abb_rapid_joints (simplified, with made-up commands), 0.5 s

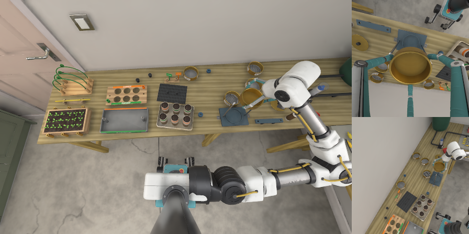R joints 124 83 -87 126 106 -103 -31, 452 -400 272, 23 6 -97, 21 97 11, 110, tips 0 -60 199, 54 31 200, -54 31 200. Torso joints 335. Base. Camera 73 -10 960, 36 1 -93, 2 -100 -1
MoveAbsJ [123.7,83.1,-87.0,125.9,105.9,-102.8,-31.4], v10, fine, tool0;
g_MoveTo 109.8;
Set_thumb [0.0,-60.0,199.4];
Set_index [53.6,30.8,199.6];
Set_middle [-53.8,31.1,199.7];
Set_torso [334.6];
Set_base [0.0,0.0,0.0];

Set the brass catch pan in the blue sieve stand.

MoveAbsJ [112.9,88.9,-92.4,132.8,95.0,-90.8,-32.5], v200, fine, tool0;
g_MoveTo 95.2;
Set_thumb [0.0,-46.6,199.4];
Set_index [34.9,20.7,198.6];
Set_middle [-35.1,20.2,199.7];
Set_base [0.1,0.1,0.0];
